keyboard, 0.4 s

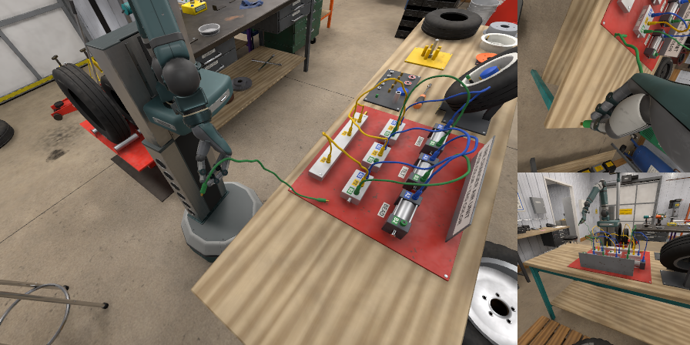R -167 450 350, -35 67 -66, 84 53 10, 0, tips 16 39 125, 23 49 125, 7 54 127. Base. Camera 1570, -7 78 62, 100 8 0

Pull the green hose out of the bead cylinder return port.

> a4 r1 w4 i1 e1
